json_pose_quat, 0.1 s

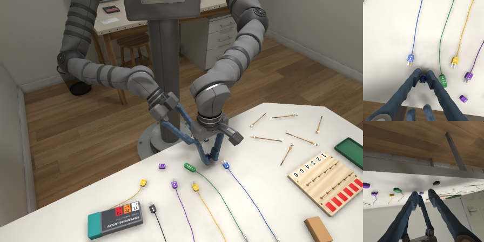R 592 39 827, 51 60 -62, -76 65 0, 26. L 678 80 816, 10 7 -99, 36 -93 -3, 15. Camera 1042 -61 1381, -69 10 -72, 14 99 -1
{"right": {"position": [0.592, 0.039, 0.827], "rotation": [0.397, -0.378, 0.815, 0.186], "gripper": 0.026}, "left": {"position": [0.678, 0.080, 0.816], "rotation": [0.025, -0.981, -0.184, -0.054], "gripper": 0.015}}

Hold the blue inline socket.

{"right": {"position": [0.591, 0.036, 0.829]}, "left": {"position": [0.671, 0.079, 0.822], "rotation": [0.024, -0.999, -0.010, -0.033], "gripper": 0.000}}
